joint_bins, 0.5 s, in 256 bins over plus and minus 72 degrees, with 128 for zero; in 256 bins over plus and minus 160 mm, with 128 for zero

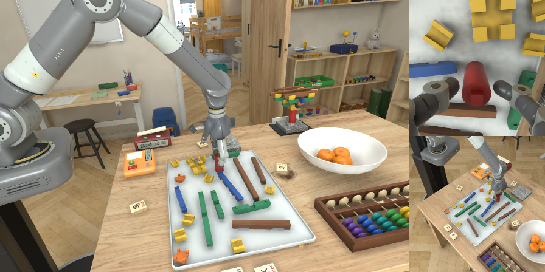R joints 16 42 13 96 -22 49 -90, 638 -56 69, 1 4 -100, 22 97 4, 42, tips 0 -34 176, 30 122 160, 0 31 178, -30 124 158. Torso joints 713. Base. Camera 276 -743 552, 37 81 -45, 89 -44 -7

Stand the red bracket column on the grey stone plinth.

128 128 128 128 128 128 128 45 128 134 128 128 128 128 128 122 128 128 127 129 128 128 128 128
